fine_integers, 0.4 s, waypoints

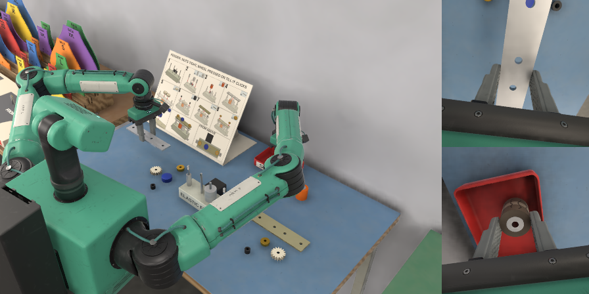R 785 -222 909, 0 -1 -100, -99 17 -1, 39. L 531 192 1004, 0 0 -100, -99 17 0, 39. Base. Camera -426 -755 1924, 67 44 -59, 55 -83 0
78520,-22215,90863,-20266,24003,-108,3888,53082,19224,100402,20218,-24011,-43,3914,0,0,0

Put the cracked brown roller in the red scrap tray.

78487,-22220,89744,-20260,23992,-109,3355,53053,19223,100451,20229,-24019,-30,3322,6,-1,0
